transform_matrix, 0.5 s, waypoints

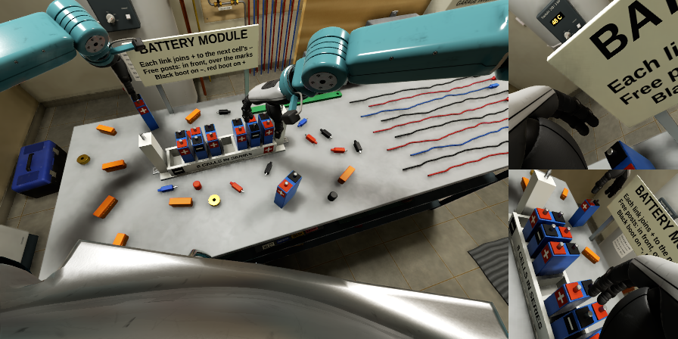R 472 35 167, 1 -1 -100, 53 85 0, 78, tips 16 0 125, 24 93 126, 7 94 126. L 579 449 159, 0 0 -100, -76 -65 0, 79, tips 15 0 125, 24 -93 126, 6 -94 126. Base. Camera 118 9 538, 51 7 -86, 14 -99 0
right matrix: -0.849 0.528 0.011 0.472 0.528 0.849 -0.006 0.035 -0.013 0.001 -1.000 0.167; gripper: 0.078; thumb: 0.016 0.000 0.125; index: 0.024 0.093 0.126; middle: 0.007 0.094 0.126
left matrix: 0.650 -0.760 -0.002 0.579 -0.760 -0.650 -0.004 0.449 0.001 0.004 -1.000 0.159; gripper: 0.079; thumb: 0.015 0.000 0.125; index: 0.024 -0.093 0.126; middle: 0.006 -0.094 0.126
base: 0.000 0.000 0.000

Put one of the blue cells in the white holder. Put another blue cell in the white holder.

right matrix: -0.967 -0.254 0.004 0.407 -0.254 0.967 -0.003 -0.009 -0.003 -0.004 -1.000 0.163; index: 0.023 0.093 0.126
left matrix: 0.650 -0.760 -0.002 0.579 -0.760 -0.650 -0.004 0.449 0.002 0.004 -1.000 0.159; index: 0.024 -0.094 0.126
